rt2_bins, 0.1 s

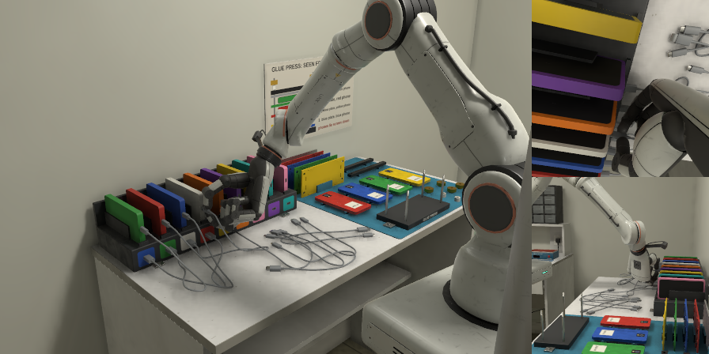R 689 216 93, 23 95 -20, -20 -16 -97, 0, tips 19 54 153, 26 79 156, 9 64 89, -15 61 79, -31 59 72. Base. Camera -317 684 572, 79 -51 -34, -55 -84 -2

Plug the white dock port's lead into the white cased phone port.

0 129 128 128 128 129 129 255 128 128 128 128 128 128 128 128 128 128 128 128 128 128 128 128 128 128
